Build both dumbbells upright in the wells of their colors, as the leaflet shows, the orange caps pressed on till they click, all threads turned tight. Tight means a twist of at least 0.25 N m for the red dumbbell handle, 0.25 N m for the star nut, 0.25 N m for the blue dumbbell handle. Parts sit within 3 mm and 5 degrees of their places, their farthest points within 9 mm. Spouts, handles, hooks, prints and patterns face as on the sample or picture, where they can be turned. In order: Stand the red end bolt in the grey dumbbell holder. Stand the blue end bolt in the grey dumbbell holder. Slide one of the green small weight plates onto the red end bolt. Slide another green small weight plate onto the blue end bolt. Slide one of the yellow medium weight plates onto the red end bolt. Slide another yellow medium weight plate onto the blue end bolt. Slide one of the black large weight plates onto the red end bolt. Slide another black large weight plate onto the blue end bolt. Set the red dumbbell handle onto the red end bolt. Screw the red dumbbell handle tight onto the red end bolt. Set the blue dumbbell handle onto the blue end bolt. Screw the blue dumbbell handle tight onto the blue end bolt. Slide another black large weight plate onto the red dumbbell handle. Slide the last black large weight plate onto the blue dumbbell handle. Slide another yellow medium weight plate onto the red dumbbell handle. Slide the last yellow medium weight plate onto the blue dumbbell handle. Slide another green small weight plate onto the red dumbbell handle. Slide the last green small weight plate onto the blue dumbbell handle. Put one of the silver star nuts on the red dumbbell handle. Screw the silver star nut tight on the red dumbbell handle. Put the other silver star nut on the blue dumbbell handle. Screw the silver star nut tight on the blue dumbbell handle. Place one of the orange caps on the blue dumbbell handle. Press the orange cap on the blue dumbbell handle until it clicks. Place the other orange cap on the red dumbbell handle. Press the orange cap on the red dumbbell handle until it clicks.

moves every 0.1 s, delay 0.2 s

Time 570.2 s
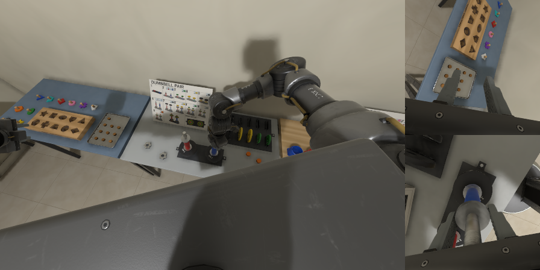C561 R517670326500600500533500405051e568576345 L321619318457571556506440580040e340552218 E486562

R499500500500558500500e500503499
R500500500500546500500e497494502
R500500500500525500500
R499500500500508500500
hold
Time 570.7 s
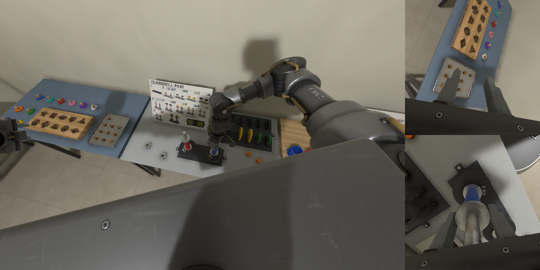C561 R517670326500600500438500421051e568575346 L321619318457571556506440580040e340552218 E486562

hold
R500500500500500500513
hold
hold
hold
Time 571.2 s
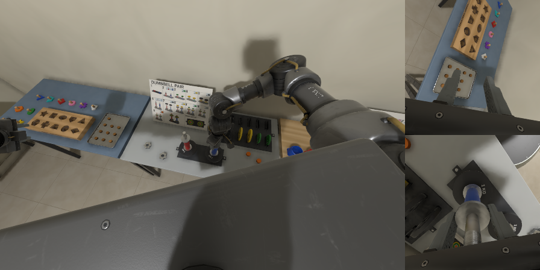C561 R517670326500600500436500423059e568575346 L321619318457571556506440580040e340552218 E486562

R500500500500496500500
R500500500500477500500
R500500500500457500500e496492503
R500500500500445500500
R500499500500442500500
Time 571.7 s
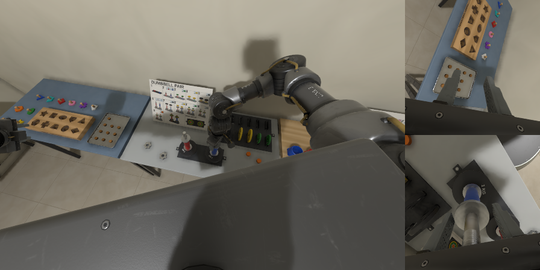C561 R517670326500600500445500417064e568575346 L321619318457571556506440580040e340552218 E486562

R500500499500441500500
R500500500500442500500e494490503
R501500500500441500500
R501499500500442500500
R500500500500442500500e494491502
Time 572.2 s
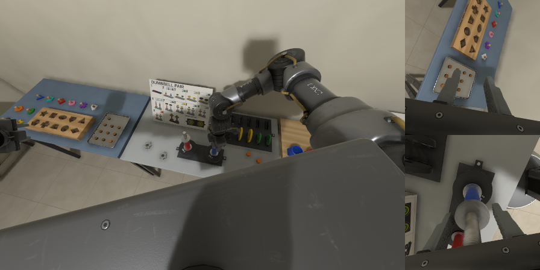C561 R517670326500600500548500412064e565569347 L321619318457571556506440580040e340552218 E486562

R500500500500442500500
R500500500500442500500
R500500500500442500500e493491502
R500500500500443500500
R500499500500443500500e498496501
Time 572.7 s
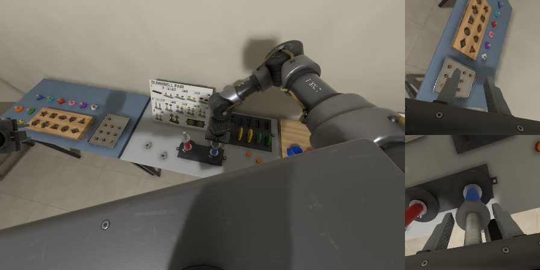C561 R517670326500600500599500484064e562567348 L321619317457571556505440580040e340552218 E486562

R500499500500442500500
R501500499500442500500
R501500500500442500500e502501500
R501500500500442500500e505505499
R500500500500443500500
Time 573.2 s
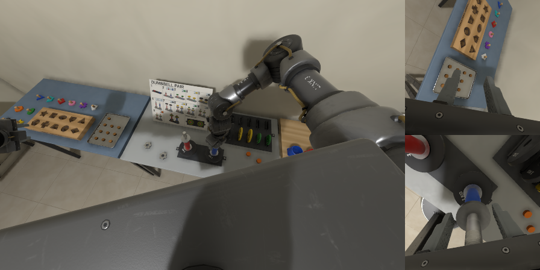C561 R517670326500600500567500575064e560563349 L321619318457571556506440580040e340552218 E486562

R500500500500442500500
R500500500500442500500e501500500
R500500500500441500500
R500500500500441500500
R500500500500441500500e501501500
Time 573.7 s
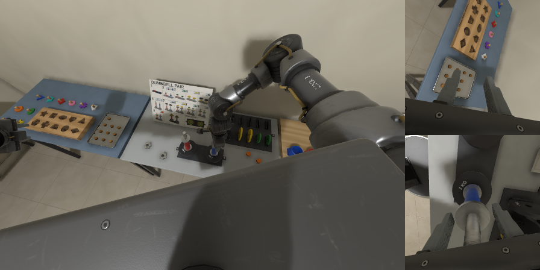C561 R517670326500600500464500593064e561564349 L321619317457571556505440580040e341552218 E486562

R500500500500442500500
R501500500500445500500
R500500500500465500500
R500500499500485499500
hold
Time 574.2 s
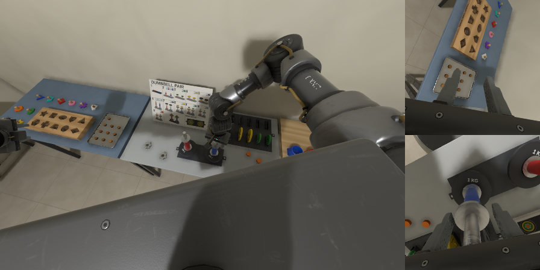C561 R517670326499600500403499522064e560563349 L321619318457571556506440580040e340552218 E486562

R500500500500500500460
R501500501500501500460
R501500501500500500460
R501500500500500500460
R500500500500500500490
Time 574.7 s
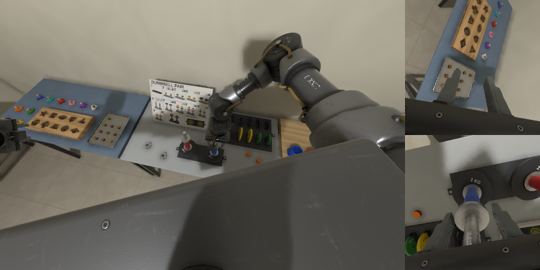C561 R517670326500600500401500517056e560563349 L321619318457571556505440580040e341552218 E486562

R500500500500500500490
R500500500500504500490
R500500500500522500500
R500500500500543500500
R500500500500556500500
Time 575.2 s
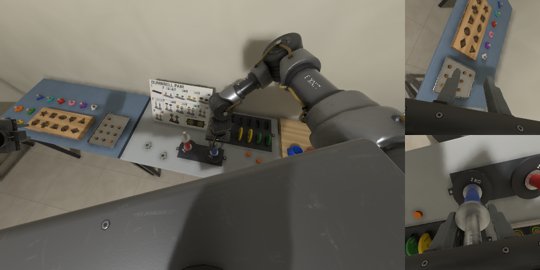C561 R517670326500600500404500527051e560563349 L321619317457571556505440580040e340552218 E486562

R500500500500558501500
R500500500500558501500
R500500500500558500500
R500500500500558501500
R500500500500558501500e505506498
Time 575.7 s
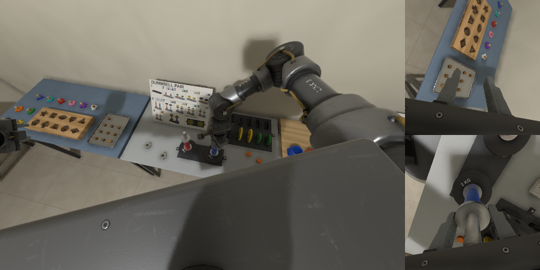C561 R517670326500600500469500595051e564568348 L321619317457571556505440580040e340552218 E486562

R500500500500559501500
R500500500500558500500
R500500500500558500500
R500500499500558500500
R500500499500558500500
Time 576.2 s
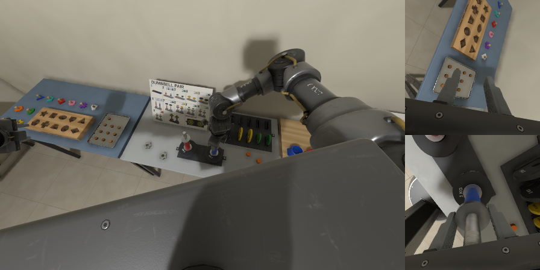C561 R517670326500600500564500577051e567573346 L321619317457571556505440580040e340552218 E486562

R500500499500559500500
R500500500500558500500e503506498
R500500499500558500500
R499500499500558500500e498498501
R499500499500559500500e498497501
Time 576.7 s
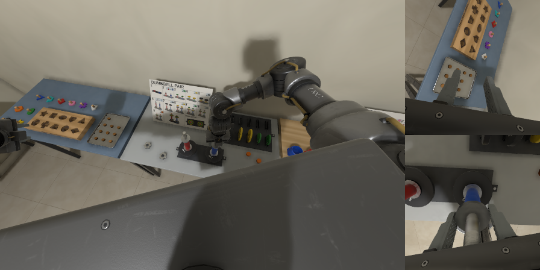C561 R517670326500600500600500498051e569576345 L321619317457571556506440580040e340552218 E486562

R499500500500558500500
R499500499500558500500e501504499
R500500500500558500500e500498501
R500500500500558500500e499497501
R499500500500559500500
